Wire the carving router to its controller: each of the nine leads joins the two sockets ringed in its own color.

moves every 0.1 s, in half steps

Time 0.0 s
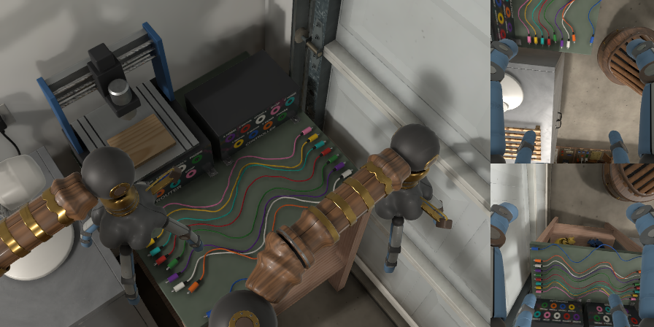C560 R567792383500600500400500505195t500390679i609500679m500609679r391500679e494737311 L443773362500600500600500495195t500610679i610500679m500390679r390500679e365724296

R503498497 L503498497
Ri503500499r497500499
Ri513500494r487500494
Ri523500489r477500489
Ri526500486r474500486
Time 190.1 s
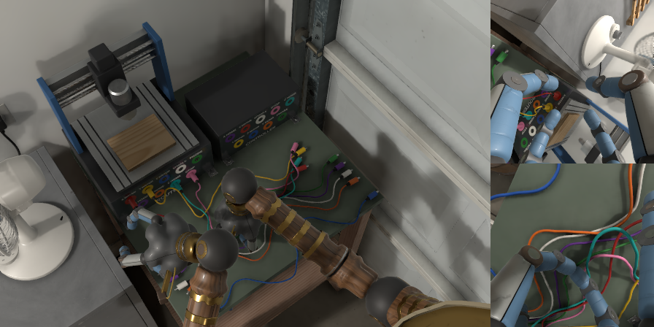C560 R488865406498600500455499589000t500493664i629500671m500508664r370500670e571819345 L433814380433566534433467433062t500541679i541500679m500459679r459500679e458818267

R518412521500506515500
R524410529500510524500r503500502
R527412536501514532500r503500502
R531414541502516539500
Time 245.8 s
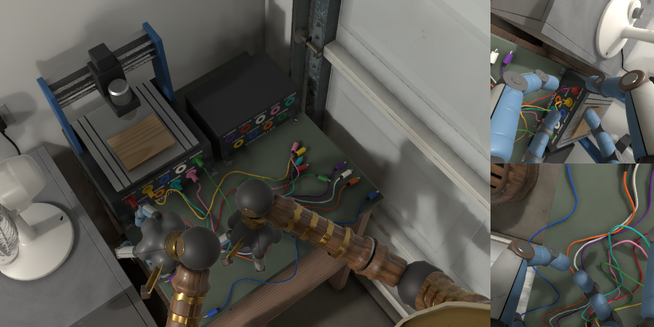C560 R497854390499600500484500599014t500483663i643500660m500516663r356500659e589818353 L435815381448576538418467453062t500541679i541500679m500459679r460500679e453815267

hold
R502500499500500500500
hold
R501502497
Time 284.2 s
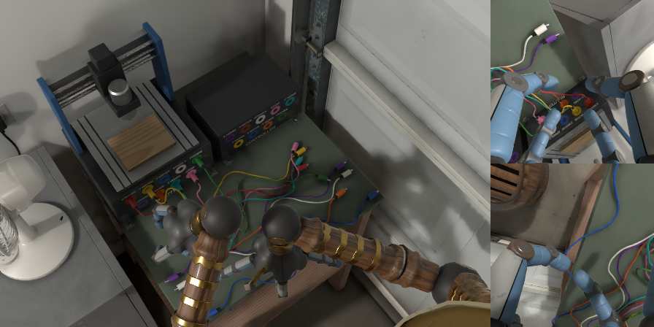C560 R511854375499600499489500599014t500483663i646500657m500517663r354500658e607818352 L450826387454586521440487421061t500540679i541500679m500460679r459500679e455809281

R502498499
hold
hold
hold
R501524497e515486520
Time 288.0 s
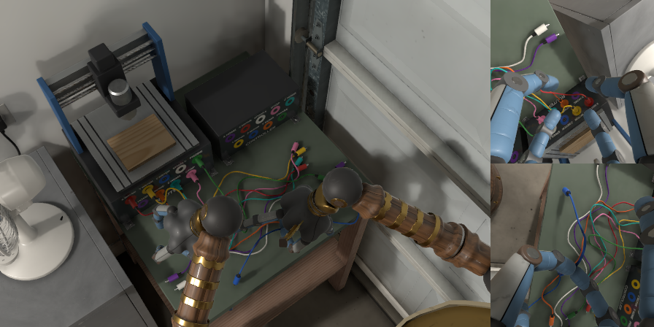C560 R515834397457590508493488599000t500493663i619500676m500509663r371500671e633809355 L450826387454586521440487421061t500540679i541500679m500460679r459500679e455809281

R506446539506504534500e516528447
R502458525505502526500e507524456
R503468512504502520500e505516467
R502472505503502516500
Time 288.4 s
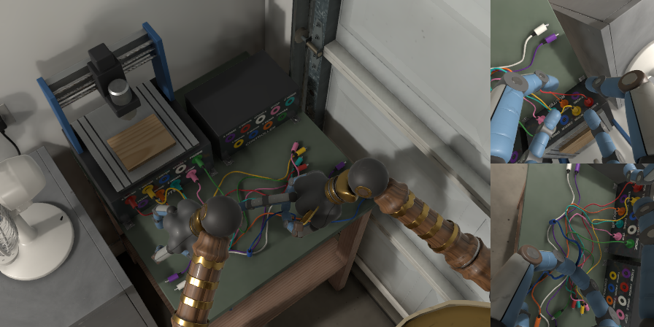C560 R515825402441580512497484599000t500493663i618500676m500509663r371500671e636813345 L449826387454586521440487421061t500540679i541500679m500460679r459500679e455808281

R502476499502502514500 L503498497500498496500
R501478497504500514500 L519500498508490479500
R500478496504500514500 L536504497515482460500
R500476496503502512500 L544504496517478453500
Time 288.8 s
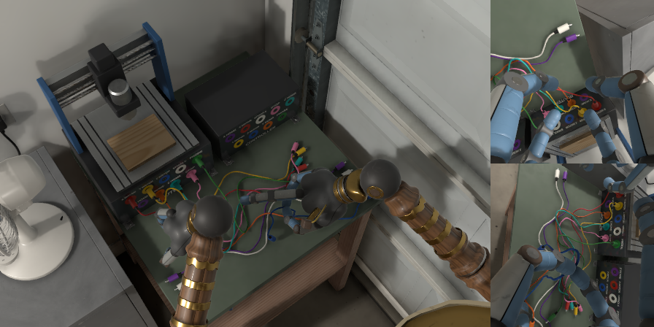C560 R515820403433573514499481598000t500493663i618500677m500509663r371500671e637816339 L455827387470592524447505415061t500540679i541500679m500459679r459500679e458810280

R500474496503502512500 L544504496518478451500
R499470498502500510500 L545506498518478451500
R499464498501500508500 L545508498518478451500
R498454496501500506500e505488522 L545506498518478453500
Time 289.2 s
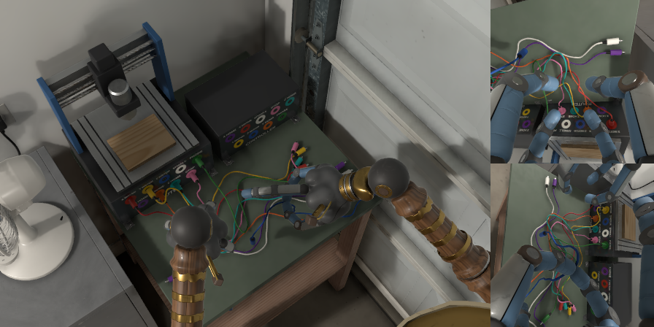C560 R515813403428568515501480598000t500493663i618500677m500509663r371500671e637817337 L467829388500594533469532410061t500540679i541500679m500459679r459500679e464815276

R500446496 L544506496518478453500
R501438497 L544508496518478451500
R498440496501500502500 L545510498518478451500
R498460496 L545508498518478453500
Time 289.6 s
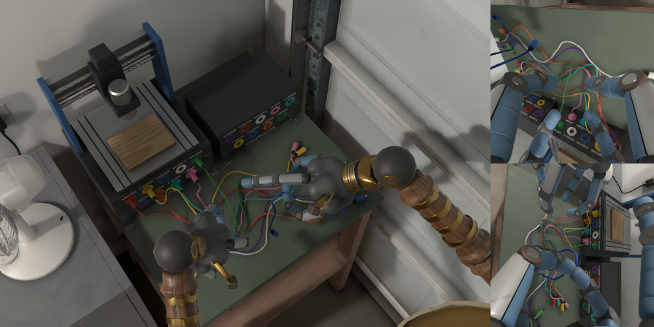C560 R515800403428567515502480598000t500493663i618500677m500509663r371500671e638813345 L478831388526584547500549413061t500540679i541500679m500459679r459500679e471822267

L546508495518478453500
L546510495518478453500
L544510496517480455500
L527506497511486471500
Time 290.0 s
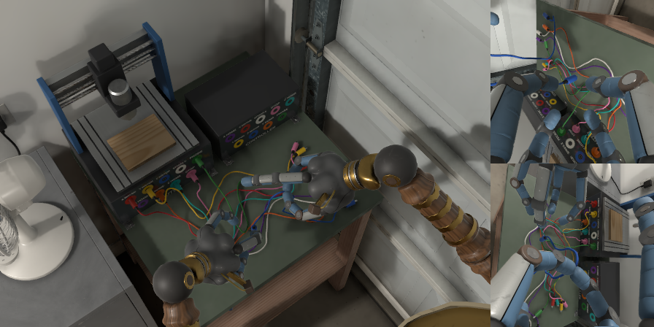C560 R515800402427567515502480598000t500493663i618500677m500509663r371500671e638812346 L488832388543566562531553421061t500540679i541500679m500459679r459500679e480829254

hold
hold
hold
hold
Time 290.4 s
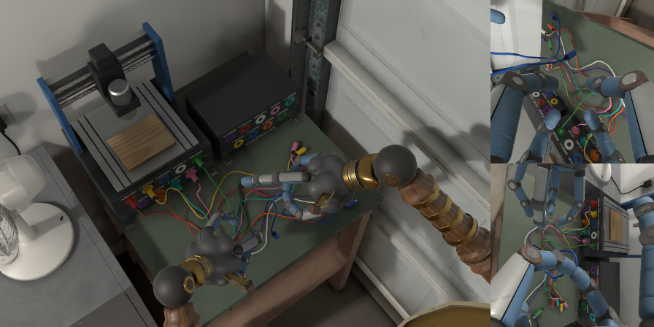C560 R515800403427567515502480598000t500493663i618500677m500509663r371500671e638812346 L488832389543565563533554422061t500540679i541500679m500459679r459500679e482829252

hold
hold
R500498496
hold
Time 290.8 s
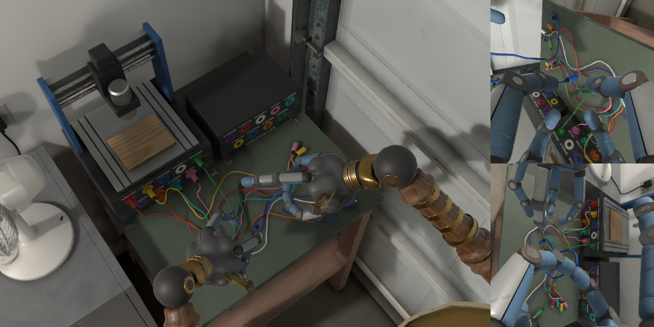C560 R515800402427567515502480598000t500493663i618500677m500509663r371500671e638812346 L488832388543565563532554422061t500540679i541500679m500459679r459500679e482829252

hold
hold
hold
hold
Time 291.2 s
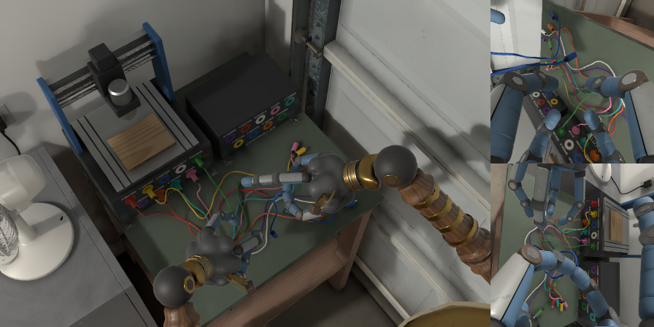C560 R515800402427567515502480598000t500493663i618500677m500509663r371500671e638812346 L488832388543565563532554422061t500540679i541500679m500459679r459500679e482829252

hold
hold
hold
hold
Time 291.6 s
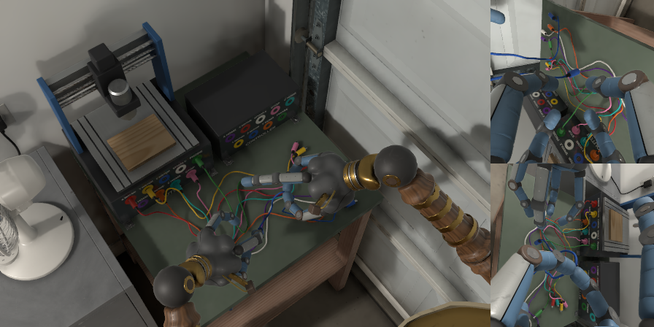C560 R515800402427567515502480598000t500493663i618500677m500509663r371500671e638812346 L488832388543565563532554422061t500540679i541500679m500459679r459500679e482829252

hold
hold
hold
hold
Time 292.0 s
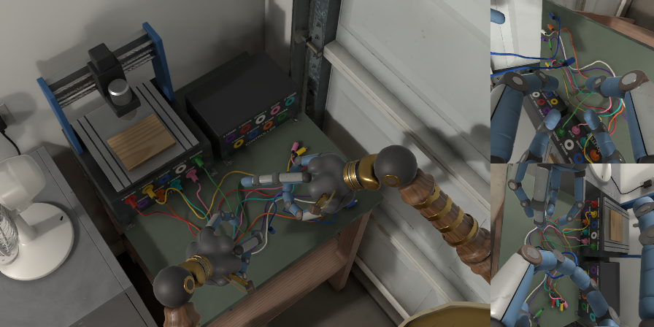C560 R515800402427567515502480598000t500493663i618500677m500509663r371500671e638812346 L488832388543565563532554422061t500540679i541500679m500459679r459500679e482829252

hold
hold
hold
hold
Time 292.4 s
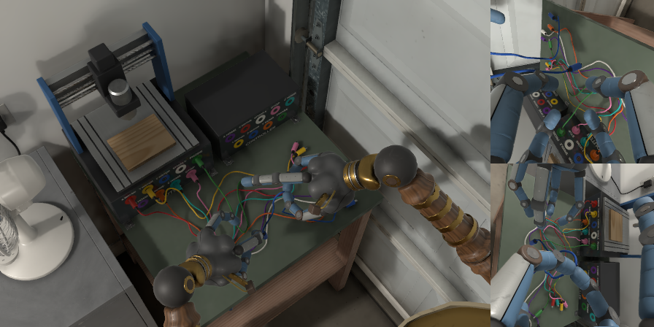C560 R515800402427567515502480598000t500493663i618500677m500509663r371500671e638812346 L488832388543565563532554422061t500540679i541500679m500459679r459500679e482829252

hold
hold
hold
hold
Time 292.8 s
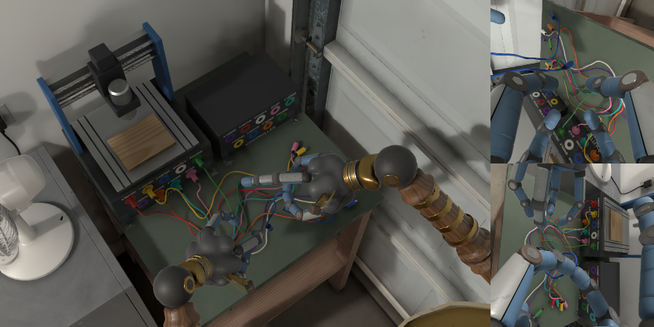C560 R515800402427567515502480598000t500493663i618500677m500509663r371500671e638812346 L488832388543565563532554422061t500540679i541500679m500459679r459500679e482829252

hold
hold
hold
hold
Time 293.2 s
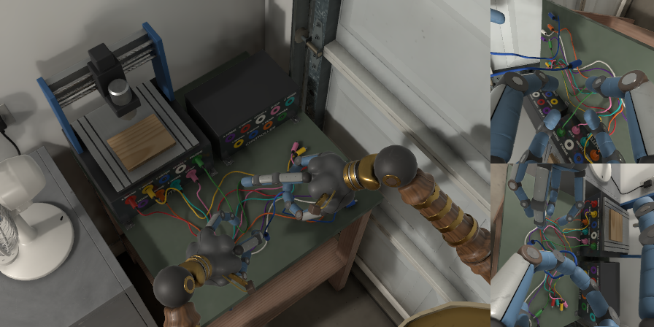C560 R515800402427567515502480598000t500493663i618500677m500509663r371500671e638812346 L488832388543565563532554422061t500540679i541500679m500459679r459500679e482829252

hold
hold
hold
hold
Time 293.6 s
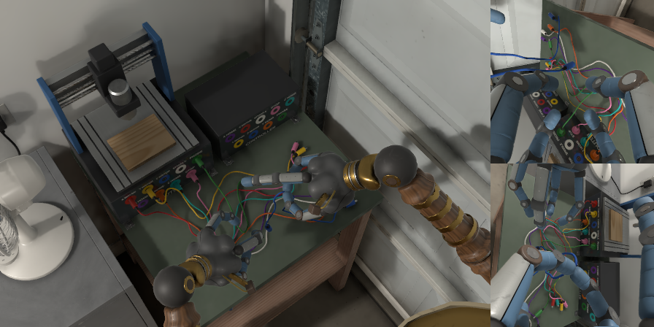C560 R515800402427567515502480598000t500493663i618500677m500509663r371500671e638812346 L488832388543565563532554422061t500540679i541500679m500459679r459500679e482829252

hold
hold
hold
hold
